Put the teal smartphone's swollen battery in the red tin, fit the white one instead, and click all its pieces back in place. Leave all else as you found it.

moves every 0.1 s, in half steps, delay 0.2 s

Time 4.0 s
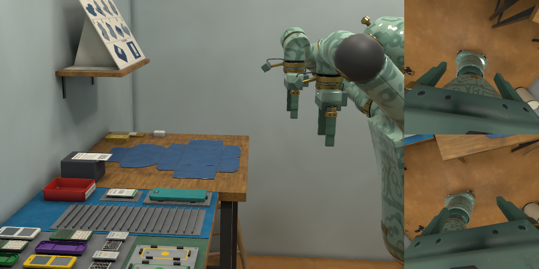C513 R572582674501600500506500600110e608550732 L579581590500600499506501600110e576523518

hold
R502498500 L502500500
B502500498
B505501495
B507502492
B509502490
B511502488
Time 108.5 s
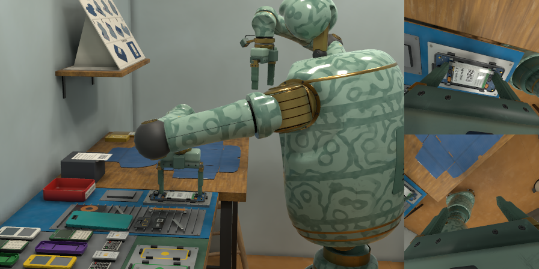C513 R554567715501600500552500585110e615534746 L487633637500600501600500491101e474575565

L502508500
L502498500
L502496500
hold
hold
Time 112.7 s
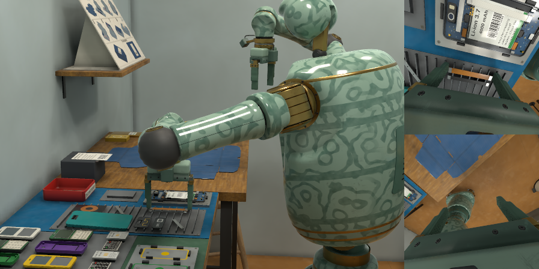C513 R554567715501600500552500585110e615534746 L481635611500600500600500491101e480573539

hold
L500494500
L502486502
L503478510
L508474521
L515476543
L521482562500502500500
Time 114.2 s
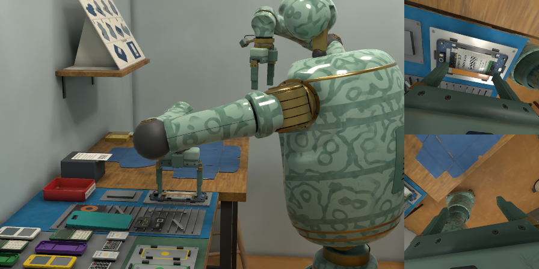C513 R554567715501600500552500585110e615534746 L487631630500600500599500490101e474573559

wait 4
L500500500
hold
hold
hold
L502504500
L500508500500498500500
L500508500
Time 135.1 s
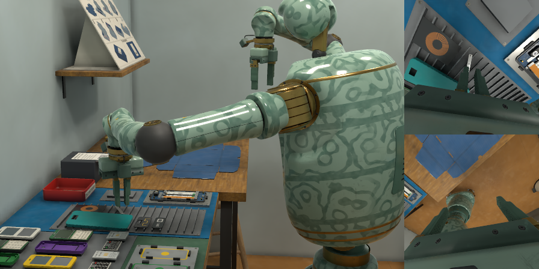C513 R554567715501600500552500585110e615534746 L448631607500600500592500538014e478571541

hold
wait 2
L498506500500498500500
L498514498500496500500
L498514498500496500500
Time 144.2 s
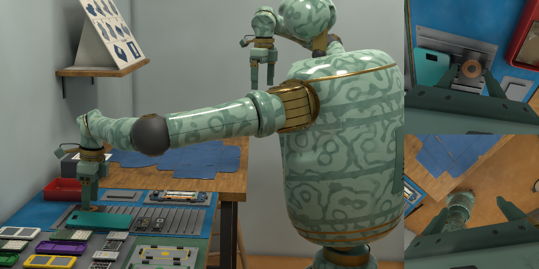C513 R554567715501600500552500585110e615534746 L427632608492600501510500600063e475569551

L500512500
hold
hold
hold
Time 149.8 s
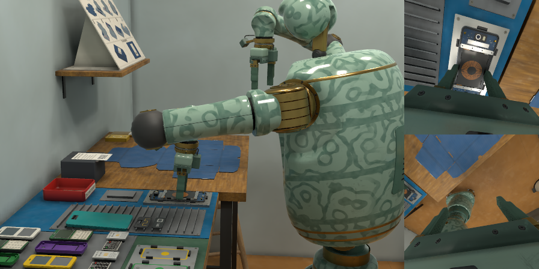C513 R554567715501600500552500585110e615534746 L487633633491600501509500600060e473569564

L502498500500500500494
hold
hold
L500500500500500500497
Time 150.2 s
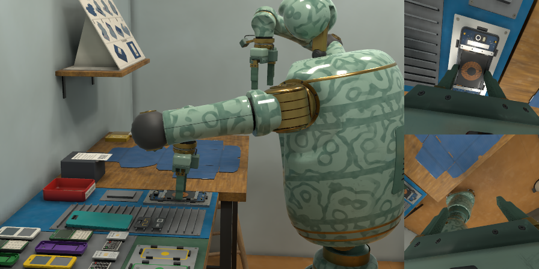C513 R554567715501600500552500585110e615534746 L487633633492600501509500600055e473569564

hold
hold
L500500500500500500506
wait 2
L502498500
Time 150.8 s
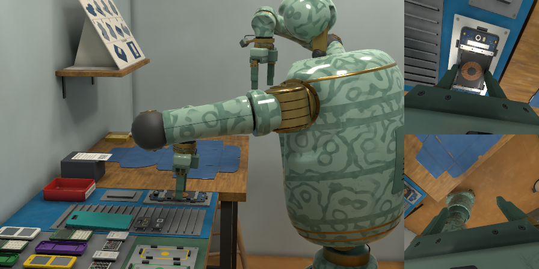C513 R554567715501600500552500585110e615534746 L487633633492600501509500600061e473569564

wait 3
L500492498
L500484496
L498482482
L494486464500500498500
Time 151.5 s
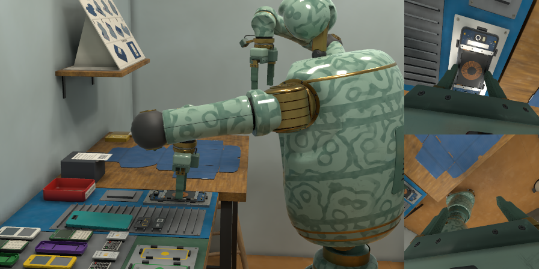C513 R554567715501600500552500585110e615534746 L487632633492600501509500600061e473569564

L487490439500500496500
L481492418500500496514
L478494406498500496500
L477498404498500496500
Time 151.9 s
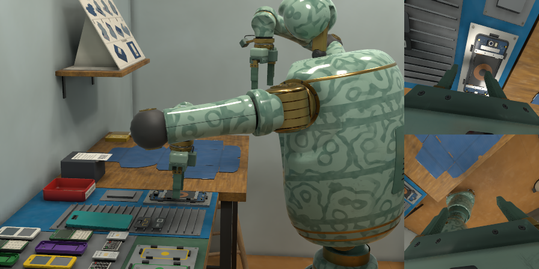C513 R554567715501600500552500585110e615534746 L485629624494600501510499600061e474566555

L480500406500500496500
L480502406500500496500
L478504406498500496500
L480508410
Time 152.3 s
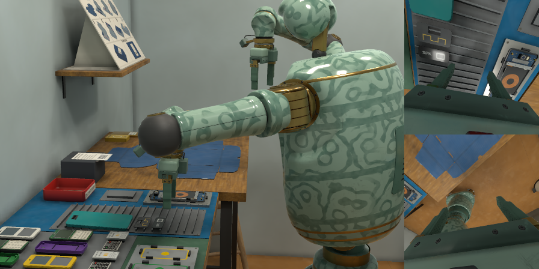C513 R554567715501600500552500585110e615534746 L480629603497600501509499600075e480565534

L484510427498500498500
L488510447500500498500
L493508471500500498500
L497504488
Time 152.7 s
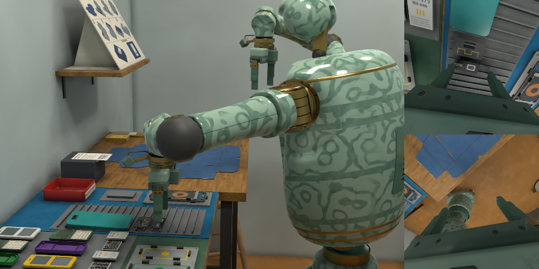C513 R554567715501600500552500585110e615534746 L476631586499600500510500600075e491563518

hold
hold
L502500500
hold
hold
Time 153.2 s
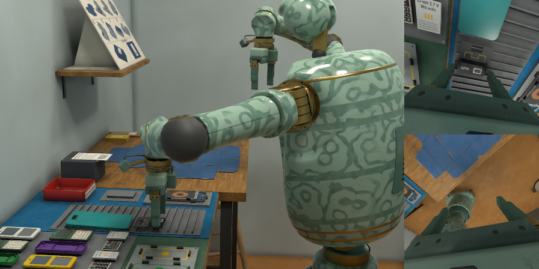C513 R554567715501600500552500585110e615534746 L476632583500600500510500600075e493562515

hold
L500506500
L500514500
L502514500
L500508500
L500504500500500500500
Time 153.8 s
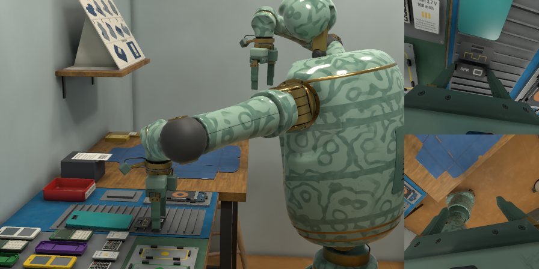C513 R554567715501600500552500585110e615534746 L476634583500600500510500600075e493563515

L500502500
hold
L500502500500500500484
hold
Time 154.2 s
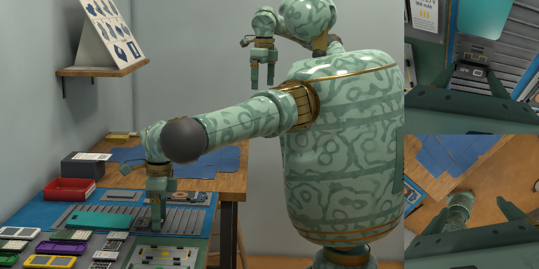C513 R554567715501600500552500585110e615534746 L476634584500600500510500600075e493563515

hold
hold
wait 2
L500494498
L500486502
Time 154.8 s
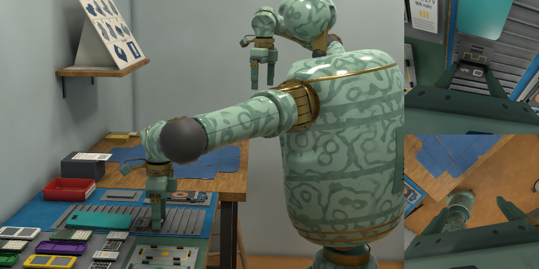C513 R554567715501600500552500585110e615534746 L476634584500600500510500599068e492563515

L507480513
L515480529
L528482551
L538484570
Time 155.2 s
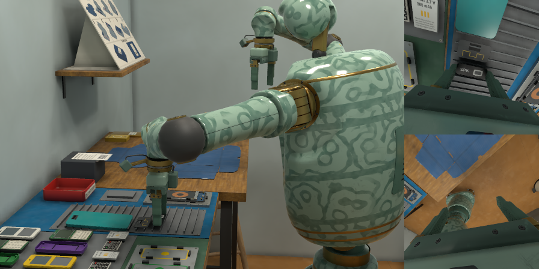C513 R554567715501600500552500585110e615534746 L477632585500600500510500600068e492563516

L543488578
L543492580
L543494582
L543494582502500498500
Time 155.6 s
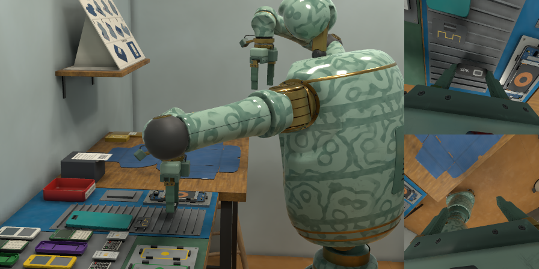C513 R554567715501600500552500585110e615534746 L485629600500600499510501600068e484565527

L545498582
L543500580
L541502576
L538504568
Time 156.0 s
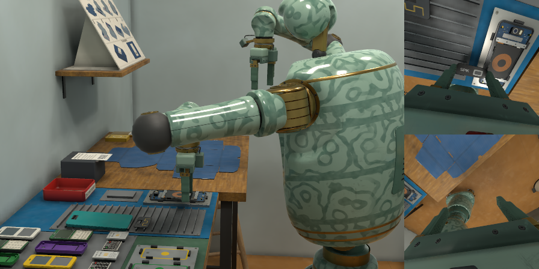C513 R554567715501600500552500585110e615534746 L494628618500600499510501600068e476566546

L528508549
L517512530
L508510515
L502504504
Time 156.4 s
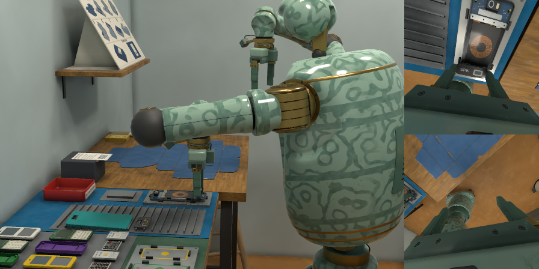C513 R554567715501600500552500585110e615534746 L500629630500600499510501600068e473567564

hold
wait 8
L502502500
L502504500500502500500
L500504498
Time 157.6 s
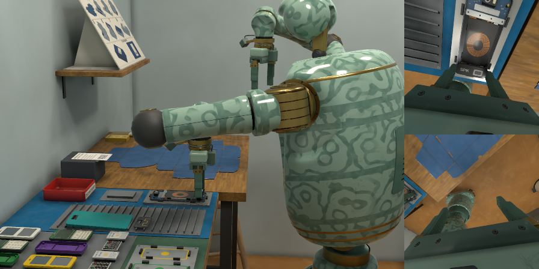C513 R554567715501600500552500585110e615534746 L501631632500600500510500600068e473569566

L500504498
L500508500
L500512500
L500518500
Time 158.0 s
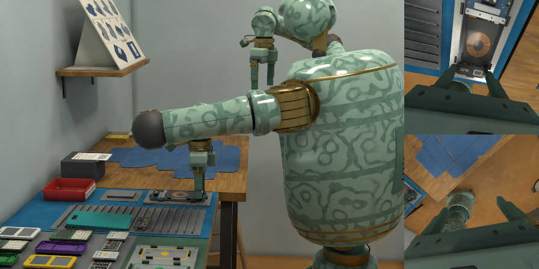C513 R554567715501600500552500585110e615534746 L501632632501600500511500599068e473569566

L500522500500500500500
hold
L500520498
hold
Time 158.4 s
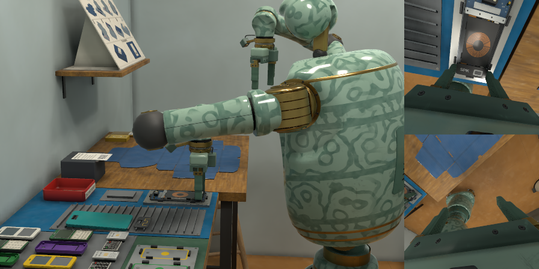C513 R554567715501600500552500585110e615534746 L501632632500600500511500599068e473570566

hold
L500508498
L500498498
L500496498
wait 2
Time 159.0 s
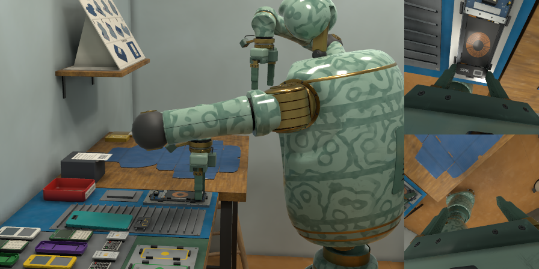C513 R554567715501600500552500585110e615534746 L501632632500600500511500599068e473570566

hold
L500498500500500500510
L500498500500500500508
hold
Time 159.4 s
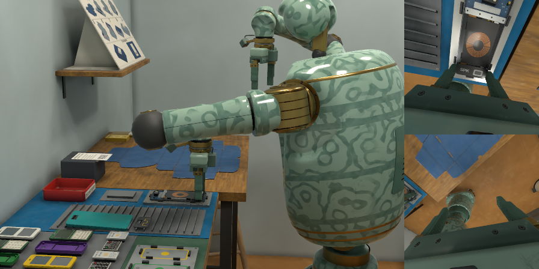C513 R554567715501600500552500585110e615534746 L501632632500600500511500599068e473569566

hold
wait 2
L502494498
L500486496
L488482483
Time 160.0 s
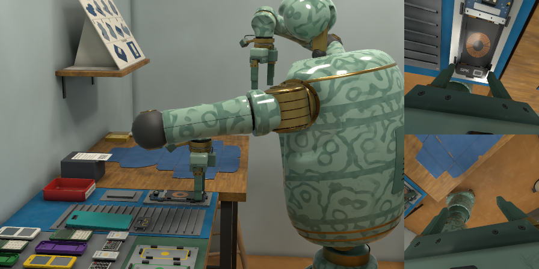C513 R554567715501600500552500585110e615534746 L501632632500600500511500599076e473569566

L476486466
L457490440
L441494422
L436496412
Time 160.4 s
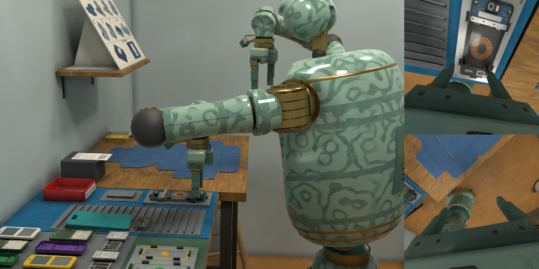C513 R554567715501600500552500585110e615534746 L499629628500600500511500599076e473567561

L434500411
L434502409
L434504409
L434506411
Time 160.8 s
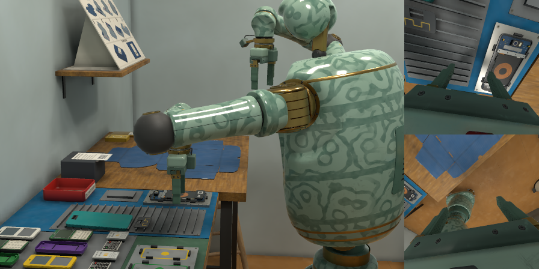C513 R554567715501600500552500585110e615534746 L485628611500600501511499599076e478565539

L436508414498498500500
L450510429
L462510448
L479508472
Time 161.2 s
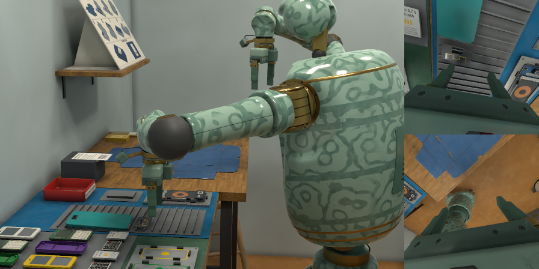C513 R554567715501600500552500585110e615534746 L471630592501600500510500599076e487564522

L493506489
L500504498
hold
hold
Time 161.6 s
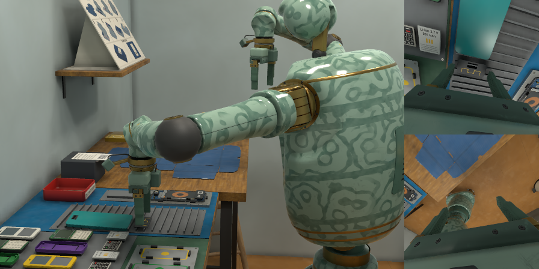C513 R554567715501600500552500585110e615534746 L466632585501600500510500599076e490563518

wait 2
L500506500
L500514500
L502514500
L502508500
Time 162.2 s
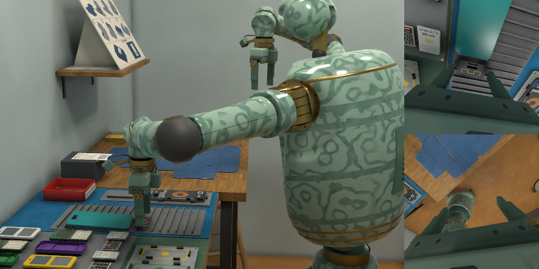C513 R554567715501600500552500585110e615534746 L466633584500600500510500600076e490563518

hold
hold
L500502500500500500484
hold
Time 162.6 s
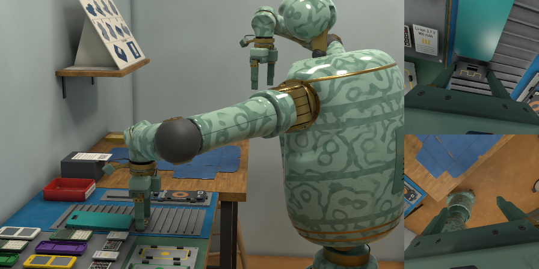C513 R554567715501600500552500585110e615534746 L466635584500600500510500600076e490564518

hold
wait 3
L500494500
L500486502
L502480516
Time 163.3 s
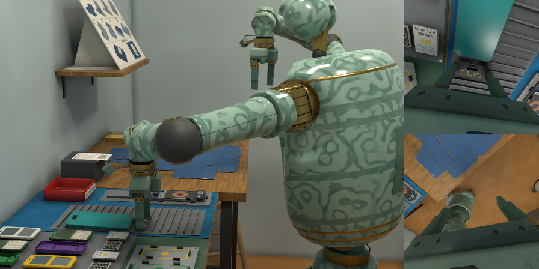C513 R554567715501600500552500585110e615534746 L466635585500600499510500600068e490564519

L506478536
L509480565
L512484589
L513488601
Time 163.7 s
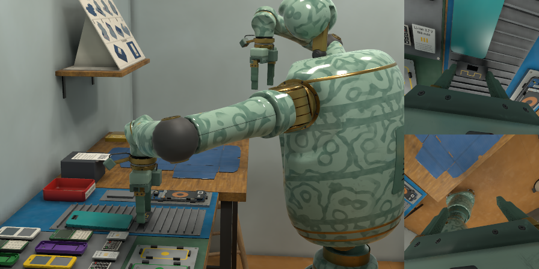C513 R554567715501600500552500585110e615534746 L466631588500600500510500600068e488564521

L515490603502500500500
L515494603
L515498601
L513500597
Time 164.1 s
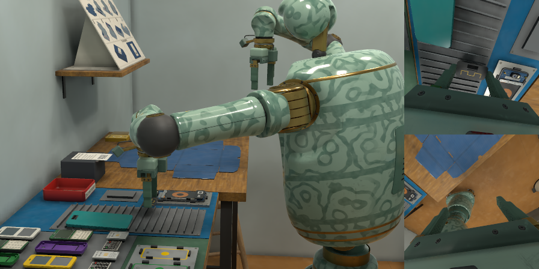C513 R554567715501600500552500585110e615534746 L469628609500600499510501600068e478566538

L511504585
L509510563
L506512540
L504510518
